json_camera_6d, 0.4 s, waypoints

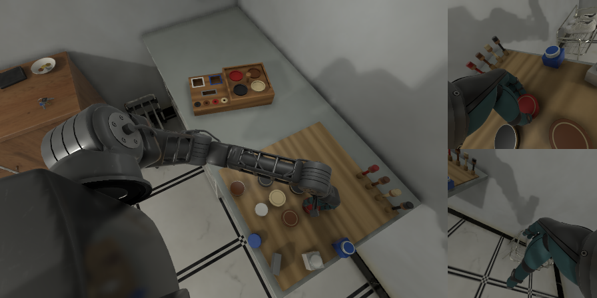R 342 646 322, 0 44 90, 95 -28 14, 96, tips 15 -12 123, 21 106 124, 4 106 125, -13 107 122. L 315 194 690, -13 49 86, -99 -9 -10, 43, tips 14 -15 124, 23 -74 125, 6 -73 124, -10 -42 57. Base. Head 72 64. Camera 1501, 0 -44 -90
{"right": {"position": [0.342, 0.646, 0.322], "rotation": [-0.311, -0.854, 0.416, 0.950, -0.279, 0.136], "gripper": 0.096, "thumb": [0.015, -0.012, 0.123], "index": [0.021, 0.106, 0.124], "middle": [0.004, 0.106, 0.125], "ring": [-0.013, 0.107, 0.122]}, "left": {"position": [0.315, 0.194, 0.690], "rotation": [-0.032, 0.869, -0.494, -0.991, -0.091, -0.096], "gripper": 0.043, "thumb": [0.014, -0.015, 0.124], "index": [0.023, -0.074, 0.125], "middle": [0.006, -0.073, 0.124], "ring": [-0.010, -0.042, 0.057]}, "base": [0.000, 0.000, 0.000], "head": [1.255, 1.117]}

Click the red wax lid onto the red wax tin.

{"right": {"position": [0.339, 0.647, 0.321], "rotation": [-0.311, -0.854, 0.417, 0.950, -0.279, 0.138], "gripper": 0.096, "thumb": [0.015, -0.012, 0.123], "index": [0.021, 0.106, 0.124], "middle": [0.004, 0.106, 0.125], "ring": [-0.013, 0.107, 0.122]}, "left": {"position": [0.309, 0.195, 0.689], "rotation": [-0.032, 0.876, -0.481, -0.992, -0.088, -0.093], "gripper": 0.029, "thumb": [0.013, -0.015, 0.124], "index": [0.023, -0.073, 0.125], "middle": [0.005, -0.072, 0.124], "ring": [-0.010, -0.042, 0.058]}, "base": [0.000, 0.000, 0.000], "head": [1.253, 1.117]}
